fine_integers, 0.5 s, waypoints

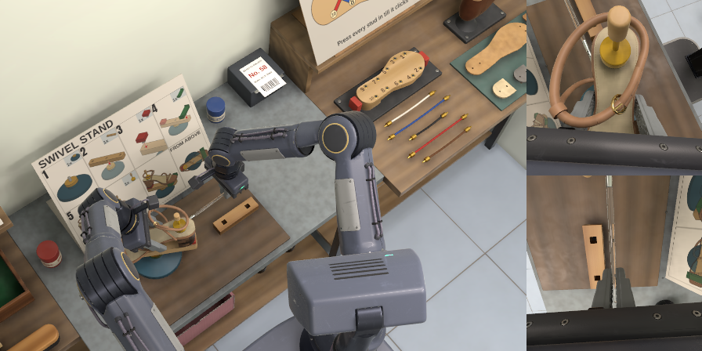R 533 -194 910, 1 0 -100, 100 5 1, 5. L 527 11 926, -23 -45 -86, -89 46 0, 51. Base. Camera -161 325 2590, 35 -32 -88, -62 -78 4
53289,-19408,90955,21554,22708,82,461,52729,1104,92637,13851,-22766,3749,5079,0,0,0

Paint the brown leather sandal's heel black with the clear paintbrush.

51026,-20965,90708,22281,22147,-85,0,52859,1097,92571,13937,-22732,3715,3338,100,-44,-3
